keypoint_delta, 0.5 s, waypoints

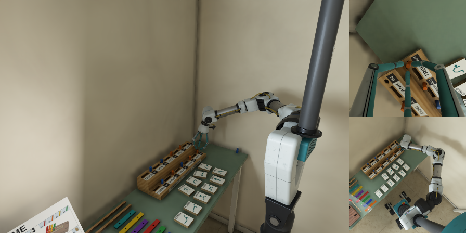R 176 771 1414, -17 97 15, -17 12 -98, 26, tips 0 -19 199, 16 10 199, -17 10 200. Base. Camera 847, 0 35 94, 100 0 0

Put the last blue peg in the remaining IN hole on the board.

R599480503538497516497500523t500501500i500500500m500500500 B500500500
